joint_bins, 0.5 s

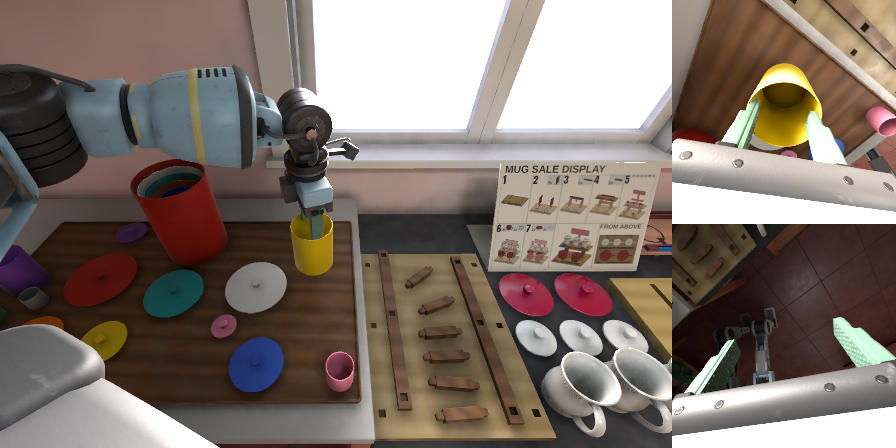R joints 20 118 33 136 123 -83 54, 328 -302 316, 0 0 -100, 1 -100 0, 110. L joints 129 41 -105 90 -84 80 3, 570 245 154, 1 0 -100, -71 -71 -1, 54. Torso joints 354. Base. Head 24 43. Camera 208 33 554, 66 29 -69, 41 -91 0

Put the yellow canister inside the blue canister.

128 128 128 128 127 128 128 255 161 157 132 126 146 161 96 132 129 128 128 128 128 128
